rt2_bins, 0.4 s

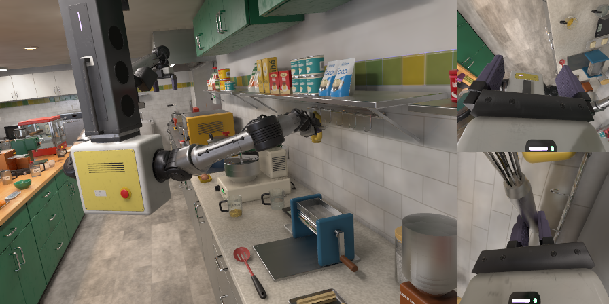R 434 -715 1334, 83 -41 -36, 43 7 90, 20. L 507 28 1572, 0 0 -100, 0 -100 0, 94. Base. Camera -1070 -802 1588, 93 31 -21, 29 -95 -11

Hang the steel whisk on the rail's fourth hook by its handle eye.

0 138 105 146 112 113 138 255 128 128 128 128 128 128 0 128 128 128
